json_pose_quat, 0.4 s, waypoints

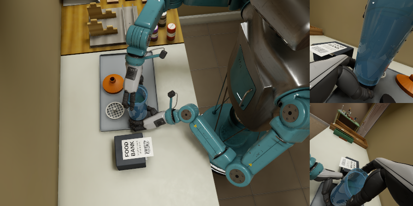R 561 32 201, -2 6 -100, 50 87 4, 84, tips 14 -6 124, 22 96 127, 4 90 125. L 557 34 32, 52 -64 -57, -78 -63 0, 67, tips 16 -7 124, 21 -89 125, 4 -89 125. Base. Camera 563 512 1119, -7 -43 -90, -99 15 0
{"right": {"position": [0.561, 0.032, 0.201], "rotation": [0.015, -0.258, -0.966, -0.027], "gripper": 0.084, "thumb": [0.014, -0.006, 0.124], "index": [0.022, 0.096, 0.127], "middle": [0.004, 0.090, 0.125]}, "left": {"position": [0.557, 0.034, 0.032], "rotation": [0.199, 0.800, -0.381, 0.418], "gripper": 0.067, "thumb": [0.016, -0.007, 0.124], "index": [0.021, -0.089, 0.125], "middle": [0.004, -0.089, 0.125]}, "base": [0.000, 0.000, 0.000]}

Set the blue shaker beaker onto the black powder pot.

{"right": {"position": [0.561, 0.032, 0.195], "rotation": [0.015, -0.298, -0.954, -0.025], "gripper": 0.069, "thumb": [0.018, 0.040, 0.123], "index": [0.020, 0.074, 0.129], "middle": [0.004, 0.076, 0.123]}, "left": {"position": [0.557, 0.034, 0.029], "rotation": [0.199, 0.801, -0.381, 0.416], "gripper": 0.052, "thumb": [0.018, -0.051, 0.114], "index": [0.020, -0.059, 0.121], "middle": [0.004, -0.074, 0.123]}}
